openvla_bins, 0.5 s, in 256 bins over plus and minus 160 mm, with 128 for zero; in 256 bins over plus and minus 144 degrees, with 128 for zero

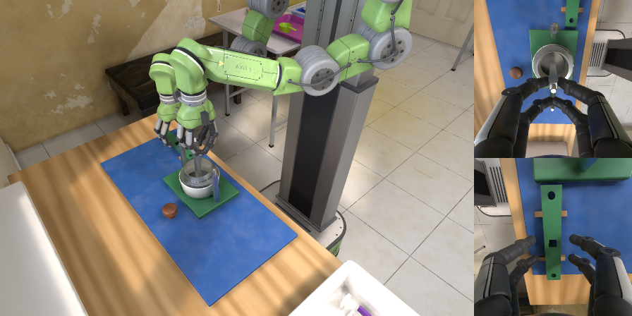R -207 -71 1125, 1 74 67, -77 44 -47, 52, tips 18 -34 146, 18 34 146, -18 34 146, -18 -34 147. L -102 -29 891, 0 74 68, 77 -43 47, 8, tips 19 12 146, 18 -12 146, -18 -5 145, -18 5 145. Base. Camera 770, 0 -74 -68

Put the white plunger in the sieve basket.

128 128 128 128 128 128 105 128 128 128 128 128 128 128 128 128 128 128 128 128 133 132 128 128 128 27 128 146 136 128 103 141 128 106 141 128 150 141 128 128 128
